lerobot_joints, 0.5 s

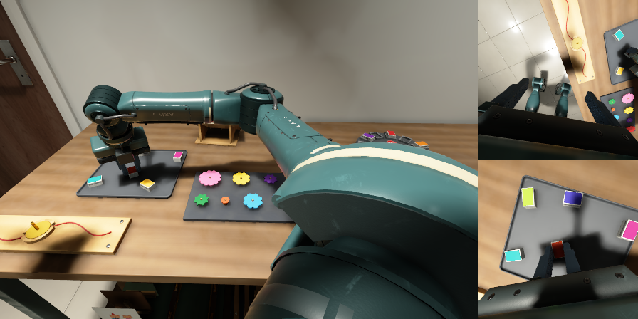R joints 85 43 -83 87 -110 86 68, 579 -263 26, 28 -12 -95, -41 -91 -1, 21. L joints 122 10 -98 73 -59 97 -117, 462 4 225, 0 0 -100, 0 -100 0, 110. Torso joints 251. Base. Head -54 37. Camera 81 -70 393, 47 -65 -60, -81 -59 0
{"right_j1.pos": 85.2, "right_j2.pos": 43.4, "right_j3.pos": -83.1, "right_j4.pos": 86.7, "right_j5.pos": -109.8, "right_j6.pos": 86.3, "right_j7.pos": 67.6, "right_grip.pos": 20, "left_j1.pos": 121.8, "left_j2.pos": 9.7, "left_j3.pos": -97.8, "left_j4.pos": 73.4, "left_j5.pos": -59.4, "left_j6.pos": 97.0, "left_j7.pos": -116.5, "left_grip.pos": 100, "t1.pos": 250.7, "forward.pos": 0.0, "left.pos": 0.0, "turn_left.pos": 0.0, "pan.pos": -53.9, "tilt.pos": 36.9}

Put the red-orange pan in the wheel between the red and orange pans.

{"right_j1.pos": 89.2, "right_j2.pos": 45.3, "right_j3.pos": -82.9, "right_j4.pos": 88.4, "right_j5.pos": -106.6, "right_j6.pos": 89.9, "right_j7.pos": 69.3, "right_grip.pos": 16, "left_j1.pos": 121.8, "left_j2.pos": 9.7, "left_j3.pos": -97.8, "left_j4.pos": 73.5, "left_j5.pos": -59.4, "left_j6.pos": 97.0, "left_j7.pos": -116.5, "left_grip.pos": 100, "t1.pos": 251.1, "forward.pos": 0.1, "left.pos": 0.2, "turn_left.pos": 0.0, "pan.pos": -53.9, "tilt.pos": 36.9}
